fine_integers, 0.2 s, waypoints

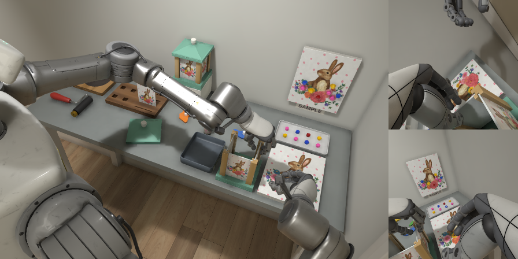R 571 -329 209, 25 70 -67, 94 -34 0, 30, tips 15 27 134, 25 74 135, 6 74 135, -11 74 131. L 678 -191 150, 25 4 -97, -37 93 -6, 13, tips 16 -36 134, 26 -66 136, 7 -65 135, -11 -43 71. Base. Camera 38 -484 892, 52 48 -71, 69 -72 3
57142,-32864,20910,-20565,-14408,-9153,3031,1475,2735,13413,2465,7365,13511,637,7406,13493,-1121,7416,13136,67818,-19136,14993,-5530,28341,-183,1329,1614,-3601,13433,2580,-6564,13581,668,-6535,13544,-1061,-4323,7063,0,0,0

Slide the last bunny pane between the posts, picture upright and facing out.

57141,-32825,20917,-20579,-14420,-9145,3028,1434,2744,13413,2459,7329,13534,637,7363,13538,-1124,7409,13138,67703,-15912,17154,-4297,29367,-397,1407,1579,-3603,13434,2579,-6570,13580,665,-6524,13543,-1062,-4324,7081,-4,-8,-5
